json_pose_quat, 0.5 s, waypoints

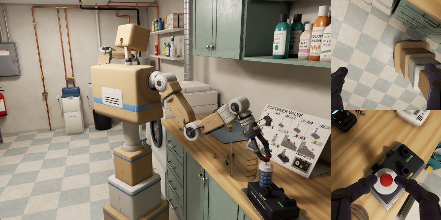R 37 -816 188, 2 -54 -84, -100 -4 0, 28, tips 0 -23 146, 0 22 147. L 365 367 276, 0 0 -100, 0 -100 0, 126, tips 0 75 146, 0 -74 147. Base. Camera -915 -1147 642, 71 66 -26, 68 -74 -2
{"right": {"position": [0.037, -0.816, 0.188], "rotation": [0.196, 0.693, -0.663, 0.203], "gripper": 0.028, "thumb": [0.000, -0.023, 0.146], "index": [0.000, 0.022, 0.147]}, "left": {"position": [0.365, 0.367, 0.276], "rotation": [0.001, -1.000, 0.000, 0.001], "gripper": 0.126, "thumb": [0.000, 0.075, 0.146], "index": [0.000, -0.074, 0.147]}, "base": [0.000, 0.000, 0.000]}

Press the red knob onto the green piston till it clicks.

{"right": {"position": [0.037, -0.816, 0.187], "rotation": [0.197, 0.693, -0.663, 0.204], "gripper": 0.004, "thumb": [0.000, -0.014, 0.146], "index": [0.000, 0.015, 0.147]}, "base": [0.000, 0.000, 0.001]}
